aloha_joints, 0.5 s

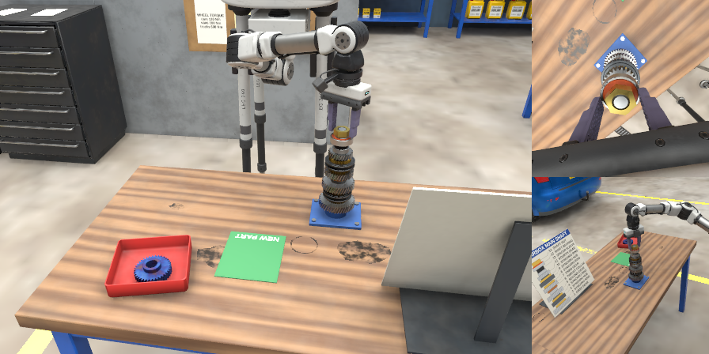R joints 14 114 -84 72 -68 102 94, 758 248 267, 0 0 -100, -52 -85 0, 50. Torso joints 528. Base. Camera 1751 242 726, -84 -16 -52, -18 98 -2
[0.242, 1.997, -1.470, 1.262, -1.190, 1.788, 1.633, 0.45, 0.528, 0.000, 0.000, 0.000]

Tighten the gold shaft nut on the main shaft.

[0.234, 1.929, -1.379, 1.265, -1.278, 1.849, 0.524, 0.45, 0.528, 0.000, 0.000, 0.000]
